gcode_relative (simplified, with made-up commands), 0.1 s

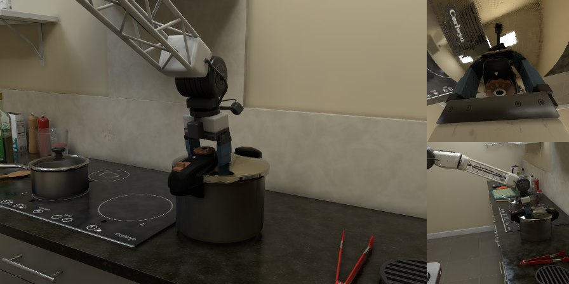R 879 30 202, 15 -3 -99, -17 -99 0, 82. Camera 89 -420 421, 86 48 -20, 49 -87 2

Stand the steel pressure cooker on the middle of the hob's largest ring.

G91 G1 X0.0 Y-0.1 Z0.0 A0.0 B0.0 C0.0 S42.0
